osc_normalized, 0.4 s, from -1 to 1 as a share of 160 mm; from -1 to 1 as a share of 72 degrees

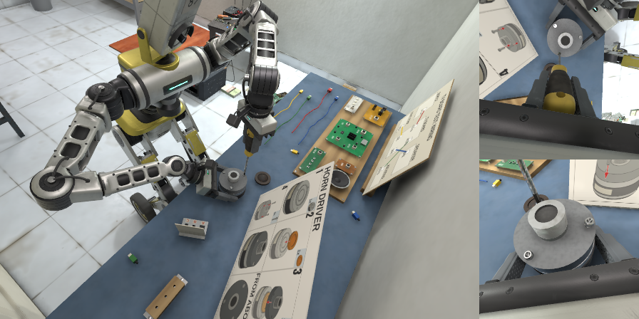R 440 -51 804, 57 65 -50, 75 -66 0, 92. L 455 -14 994, 0 -1 -100, -97 25 0, 32. Base. Camera 749 -440 1538, -39 51 -77, 71 69 10

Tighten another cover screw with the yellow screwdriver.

[0.000, 0.000, 0.000, 0.000, 0.000, 0.000, -0.60, 0.008, -0.007, -0.001, 0.001, -0.003, -0.690, 0.68, 0.000, 0.000, 0.000]
